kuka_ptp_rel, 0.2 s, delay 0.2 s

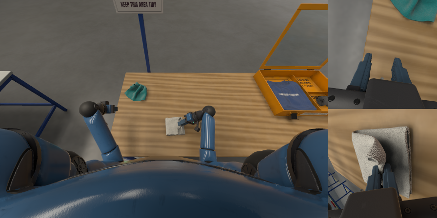R joints 9 -3 106 43 -108 -2, 400 -119 45, -5 67 -74, 6 -74 -67, 8. L joints 25 -2 132 13 -102 -19, 457 340 162, 50 0 -86, 0 -100 0, 39. Torso joints 679. Base. Head 0 60. Camera 97 0 788, 50 0 -87, 0 -100 0

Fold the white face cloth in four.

R: PTP_REL {A1 0.02, A2 0.03, A3 -0.05, A4 0.01, A5 -0.01, A6 -0.02}
R: GRIP(5.3)
L: PTP_REL {A1 -0.05, A2 0.02, A3 -0.02, A4 -0.04, A5 0.00, A6 0.03}
